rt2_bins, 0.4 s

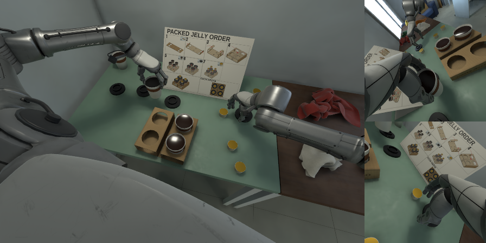R 607 26 76, -1 0 -100, 71 71 -1, 61, tips 12 12 134, 25 90 136, 7 88 136, -11 43 71. L 530 409 146, 1 0 -100, -28 96 0, 68, tips 12 -8 134, 26 -92 135, 7 -94 135, -12 -46 60. Base. Head 28 57. Camera 117 36 667, 48 26 -84, 47 -88 0

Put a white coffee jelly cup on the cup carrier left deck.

0 172 100 112 127 127 128 117 128 129 128 128 127 128 128 127 128 128 129 128 90 94 131 128 129 70 124 128 128 128 128 128 128 128 128 128 128 128 128 128 128 128 128 128
